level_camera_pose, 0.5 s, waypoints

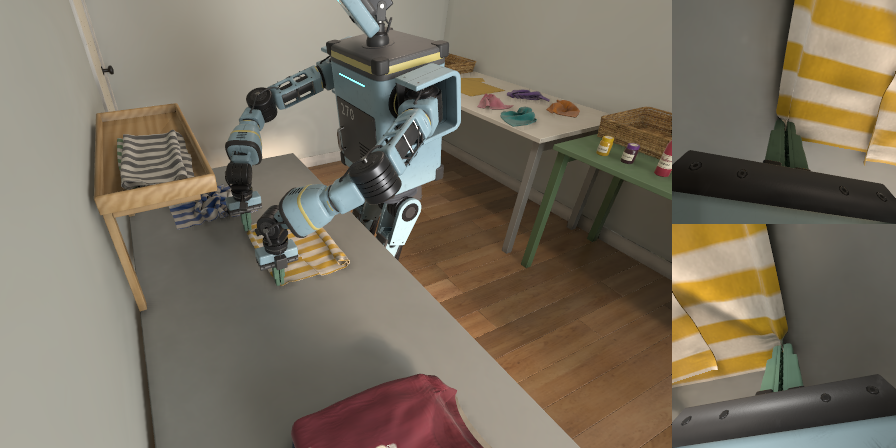R -312 798 1167, 0 100 0, -89 0 -45, 2. L -166 798 887, -1 100 1, 90 0 44, 2. Base. Camera 1611, 0 56 83, 100 0 0
R422699542500600500411500455002 L458699472499600501590500544002 B500500500

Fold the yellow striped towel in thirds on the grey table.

R424691543499600499411498454000 L459690472498600499590502544000
